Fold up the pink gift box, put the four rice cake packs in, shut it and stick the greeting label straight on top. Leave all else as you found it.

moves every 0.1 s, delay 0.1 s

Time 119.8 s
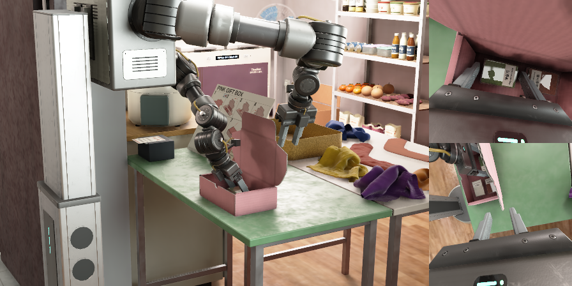C514 R555625728482593531589502545039e565543648 L522676771547585526548500412086e470581808

L500491500
L499482500
L500471500
L499465499
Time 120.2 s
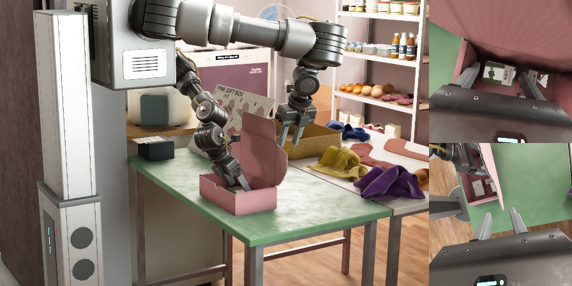C514 R555625728482593531589502545039e566543648 L522671771546585526548500412086e470580810

L495461497
L490462496500501500500e495506500
L486470503501503501500e496502502
L481482512502505503500e498492510
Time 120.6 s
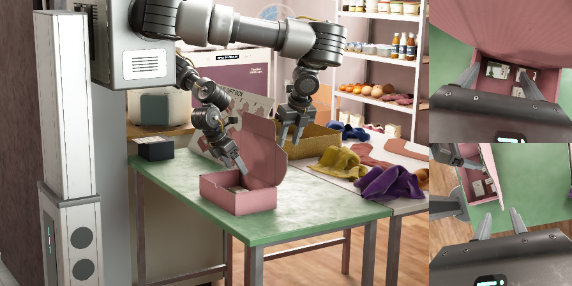C514 R555625728482593531589502545039e566543648 L519655770547585525547500412086e467581812

L471490528504510506500e494474529
L463492543505516509503e479466547
L456494555506521512500
L454495559506524513504
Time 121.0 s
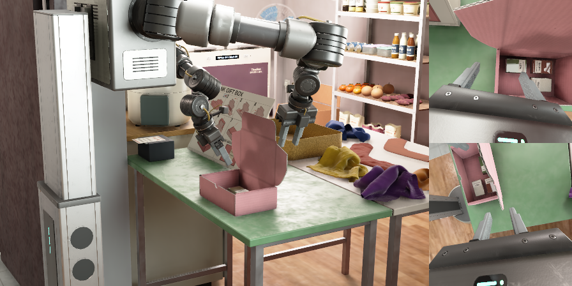C514 R555625728482593531589502545039e566543648 L504650786542588521526511404086e458570830

L458495557505526512500
L465496548504527512505
L476498534504526511500
L490499520504524509500
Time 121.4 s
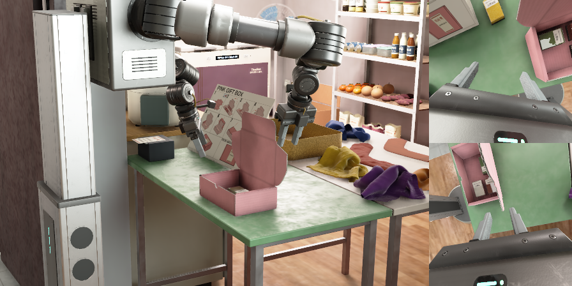C514 R555625728482593531589502545039e566543648 L489649807533594514487519403091e435558846

L509502511503523508500
L526505509503524509500e524490496
L543508510502525509500e539492489
L554510512501524508504e545494484
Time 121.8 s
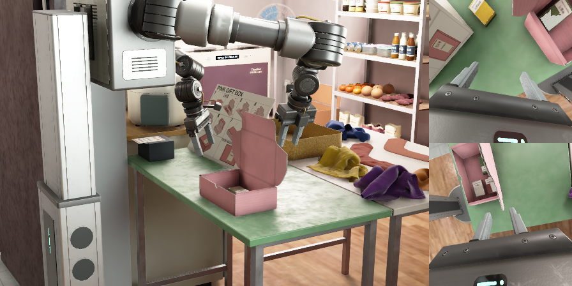C514 R555625728482593531589502545039e566542648 L498651811525597507452519414091e442554845

L561512514501524507500
L563511515501523506500
L559510514500521505500
L554510512500518504500
